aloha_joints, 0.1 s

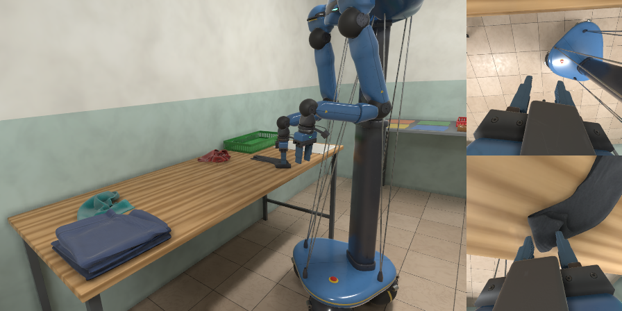R joints -21 -19 102 -6 -86 33, 287 -163 47, -2 -12 -99, -20 -97 12, 44. L joints 11 -28 128 7 -98 -64, 273 225 161, 7 -11 -99, -81 -58 1, 45. Torso joints 836. Base. Camera 565 1399 505, 1 -97 -26, -100 1 -5
[0.184, -0.491, 2.241, 0.118, -1.703, -1.115, 0.48, -0.361, -0.335, 1.779, -0.107, -1.507, 0.573, 0.47, 0.836, 0.000, 0.000, 0.000]

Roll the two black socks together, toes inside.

[0.184, -0.491, 2.240, 0.118, -1.703, -1.115, 0.48, -0.368, -0.320, 1.721, -0.114, -1.471, 0.585, 0.47, 0.836, 0.000, 0.000, 0.000]
